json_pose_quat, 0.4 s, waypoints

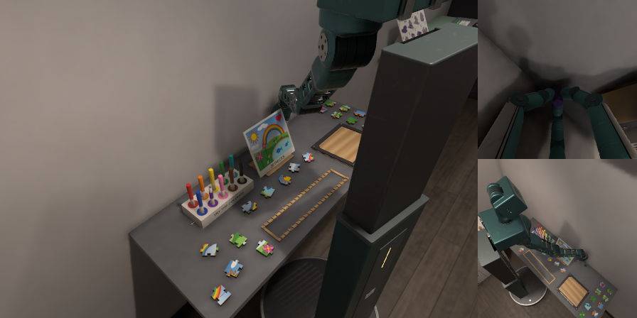R 568 -192 32, 10 29 -95, -67 72 16, 11, tips 0 -14 152, 13 7 153, -11 6 151. Base. Camera -367 570 873, 66 -39 -64, -55 -83 -7
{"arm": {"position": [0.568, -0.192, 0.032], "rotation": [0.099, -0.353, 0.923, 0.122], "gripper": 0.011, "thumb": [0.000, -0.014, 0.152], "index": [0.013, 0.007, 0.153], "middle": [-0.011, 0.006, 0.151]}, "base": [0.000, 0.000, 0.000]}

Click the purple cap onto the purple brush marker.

{"arm": {"position": [0.566, -0.194, 0.044], "gripper": 0.000, "thumb": [0.000, 0.003, 0.144], "index": [-0.008, -0.004, 0.139], "middle": [0.006, -0.004, 0.141]}}
